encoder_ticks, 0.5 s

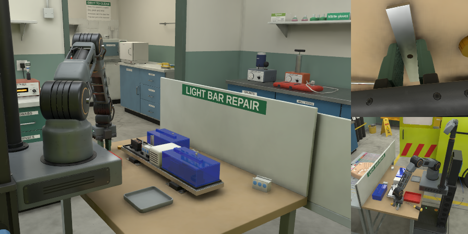R joints -55 57 89 0 33 -35, 349 408 17, 0 0 -100, 100 0 0, 21. Torso joints 581. Base. Camera -241 -951 513, 57 79 -23, 81 -58 2
1425,2698,3063,2046,2427,1646,21,581,0,0,2048

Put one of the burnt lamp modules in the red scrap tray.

1425,2699,3063,2046,2427,1647,36,581,0,0,2048
